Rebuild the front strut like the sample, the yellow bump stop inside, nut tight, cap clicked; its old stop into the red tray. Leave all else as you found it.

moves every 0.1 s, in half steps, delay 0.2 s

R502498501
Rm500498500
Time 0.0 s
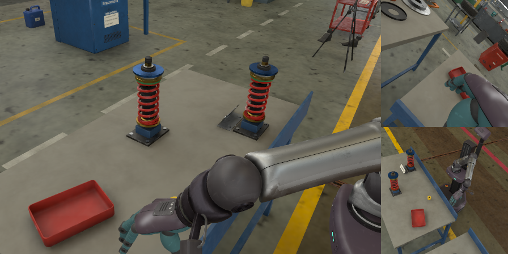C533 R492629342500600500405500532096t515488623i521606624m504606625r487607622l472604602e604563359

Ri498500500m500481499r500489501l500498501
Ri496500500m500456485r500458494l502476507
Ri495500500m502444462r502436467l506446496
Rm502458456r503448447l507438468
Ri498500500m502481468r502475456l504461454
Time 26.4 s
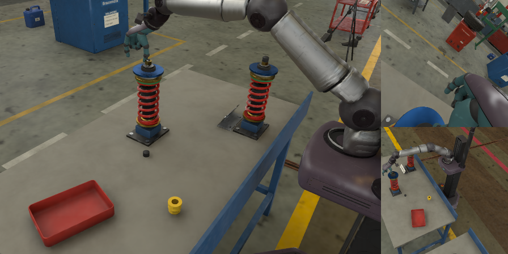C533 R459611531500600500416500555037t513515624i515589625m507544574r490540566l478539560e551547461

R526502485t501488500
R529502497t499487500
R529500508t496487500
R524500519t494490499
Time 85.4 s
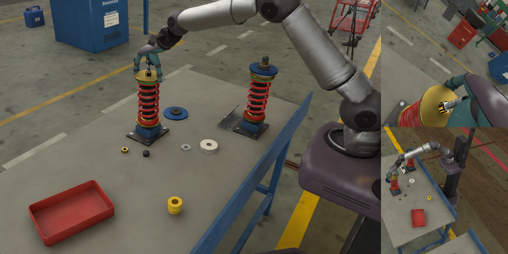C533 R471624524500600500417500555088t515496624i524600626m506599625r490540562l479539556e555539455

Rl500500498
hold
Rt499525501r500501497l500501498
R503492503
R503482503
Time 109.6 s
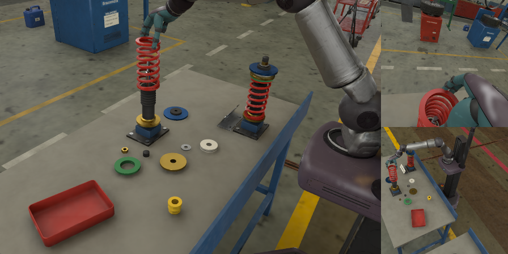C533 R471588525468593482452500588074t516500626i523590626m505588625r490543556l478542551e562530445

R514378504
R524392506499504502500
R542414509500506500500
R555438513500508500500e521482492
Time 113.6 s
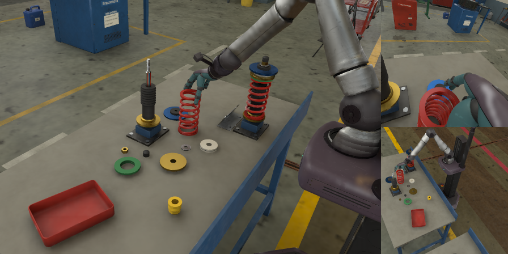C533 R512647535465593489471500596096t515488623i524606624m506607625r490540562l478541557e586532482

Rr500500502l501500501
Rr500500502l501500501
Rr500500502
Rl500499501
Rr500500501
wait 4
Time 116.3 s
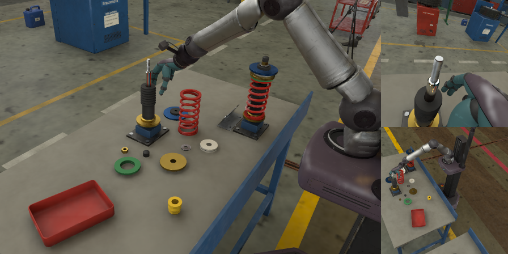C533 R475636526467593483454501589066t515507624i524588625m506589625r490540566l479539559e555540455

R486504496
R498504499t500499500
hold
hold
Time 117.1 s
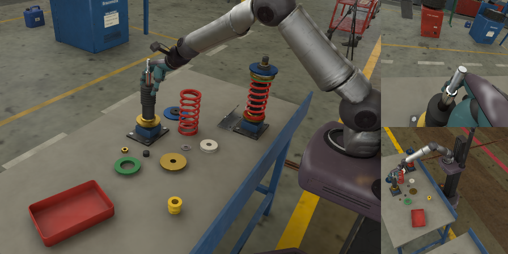C533 R471637524467593482452500588059t515510624i524584625m506584625r490540566l479539560e553542456

Rt500503500i500499500m500499500r500500499
Rt501509499i499498500m500498499r500500497l500500498
Rt501514498i499496499m500496498
Rr500500497l501500497
Rt501515498i499491499m500491498r500500497
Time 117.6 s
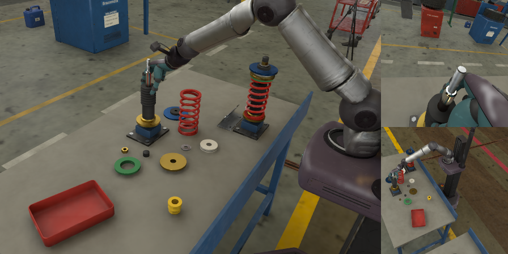C533 R471637524467593482452500588051t515514625i524580626m506580625r490540565l479539559e553542456

Rt501514498r500500497l501501497
Rr500500497
Rr500500497l500500498
Rt501515498l500500498
Rr500501497l500500498
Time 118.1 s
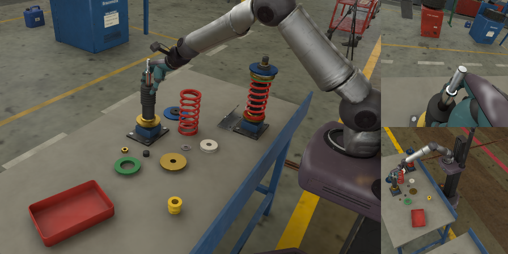C533 R471637524467593482452500588049t515515624i524579625m506579625r490540560l479540554e553542456

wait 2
Rr499501499l500501499
R504498502
hold
Rr500501499l500501499
hold
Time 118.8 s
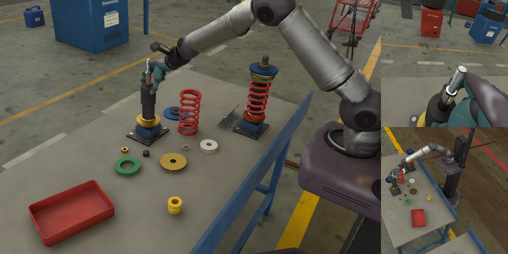C533 R471637525467593482452500588049t515515624i524579625m506579625r490541557l478541552e553542456

hold
R502490501
R502482501
R503464499
R503448499
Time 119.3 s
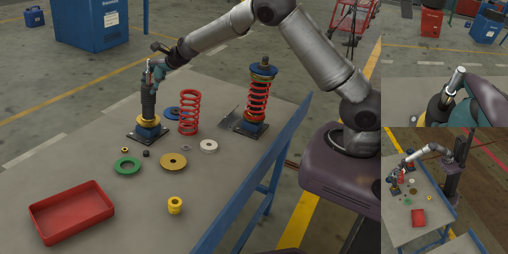C533 R471636525467593482452500588049t515515624i524579625m506579625r490542556l478542551e553541455

R504426500
R504410502
R504400500
R504396500e510478465
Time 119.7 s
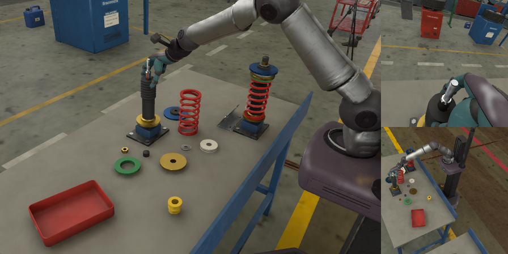C533 R471627525467593482452499588049t515515624i524579625m506579625r490542556l478542551e555538451

R503394499
R502394501
R502392501
R504392502
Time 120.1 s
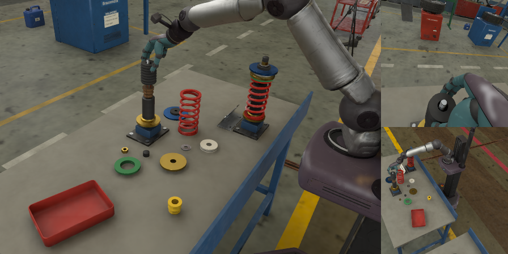C533 R471611525466593482452499588049t515515624i524579625m506579625r490542556l478542551e557534446

R503388499
R499390497500498500500
R489408491500496500500
R479436482
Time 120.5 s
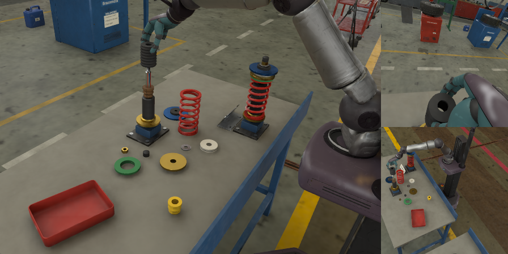C533 R471594524466593482452499588049t515515624i524579625m506579625r490542556l478542551e560531444

R461480470498492499500
R444522459500490500500
R430560450500488500500
R420584444500486500500e450550494
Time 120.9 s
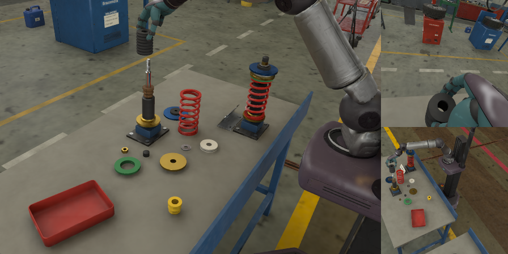C533 R466587521468593481449500586049t515515624i524579625m506579625r490542556l478542551e559532443

R418598441500486500500
R416602438500484500500
R416604438499484502500
R417604441499486502500
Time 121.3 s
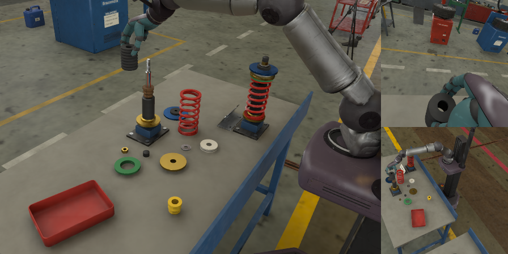C533 R453602512470593479443500582049t515515624i524579625m506579625r490542556l478542551e551540443

R421608445499486502500
R429610448500488500500
R442616458500490500500
R457624469499492502500
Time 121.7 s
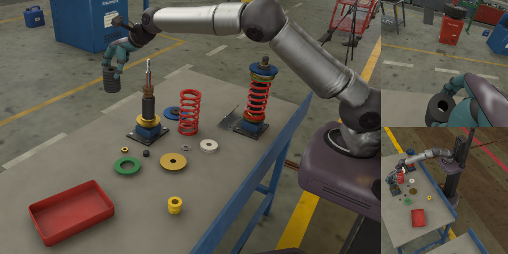C533 R439619502471593476436500577049t515515624i524579625m506579625r490542556l478542551e543551444

R474634480
R487640490e470576513
R498644495t500515498i500492499m500493499r500501500
R501644498
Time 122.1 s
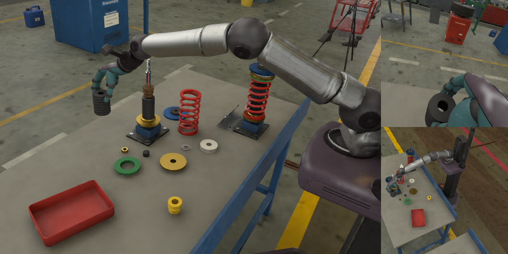C533 R433639498472593475434500575049t515515624i524579625m506579625r490542556l478542551e538562446

R504636500
R504624502
R504600502
R504576500
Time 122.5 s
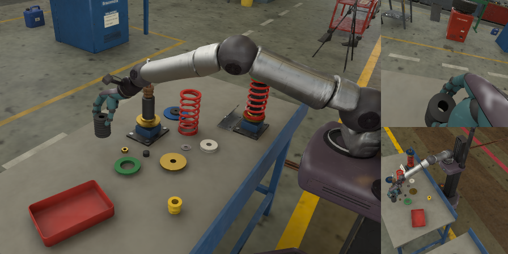C533 R433661498472593475434500575049t514515624i524579625m506579625r490543556l478542551e534574449

R503548499
R504526502t501511499i499494499m500494499
Rt500504500i500498500m500498500
Rt500499500i500501500m500501500
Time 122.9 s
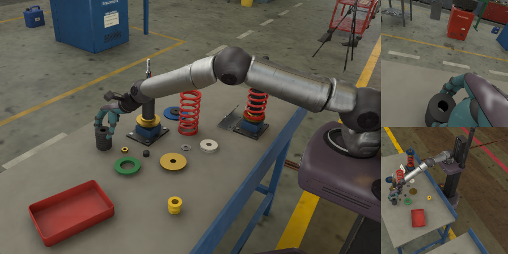C533 R433672498472593475434500575049t514515624i524579625m506579625r490543556l478542551e533581451

Rt500497500i500503500m500503500
Rt500495500i500505500m500505500
Rt500493500i500508500m500508500r500499502l500498504
Rt501495500i500505500m500505500r500498506l500499503
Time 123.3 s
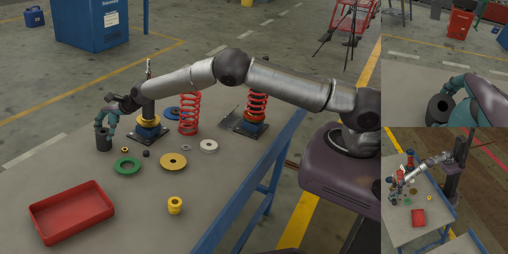C533 R433672498472593475434500575056t514511624i524582625m507582625r490543556l478542551e533581451

Ri499503500r500499504l501498506
Ri499500500
Rr500498503l500500503
Rr500498504l500500502
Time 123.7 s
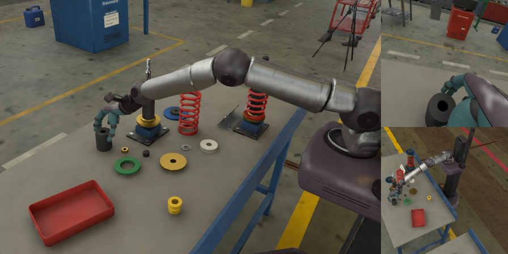C533 R433672498472593475434500575065t515507625i524587626m507587625r490541561l479539557e533581451

Rl500500502
Rr500500502
Rr500501501
Rr500501501
hold
